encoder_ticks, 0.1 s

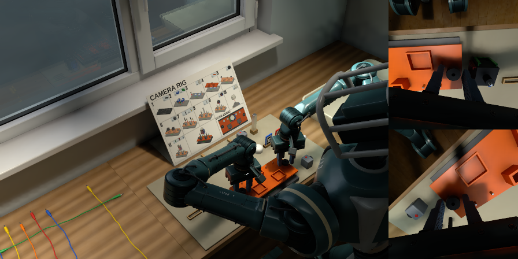R joints 97 35 -106 118 -91 77 -72, 373 -106 76, 0 0 -100, 44 90 0, 36. L joints 98 36 -107 119 90 -77 66, 371 109 76, 0 0 -100, 27 96 0, 36. Torso joints 300. Base. Camera -318 773 1188, 62 -43 -65, -61 -79 -5
3152,2450,844,3393,1018,2925,1231,36,3159,2456,836,3399,3067,1176,2801,36,300,0,0,2048

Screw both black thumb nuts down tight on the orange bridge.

3150,2452,849,3394,1017,2928,901,36,3162,2455,835,3399,3071,1176,3133,36,299,0,0,2048
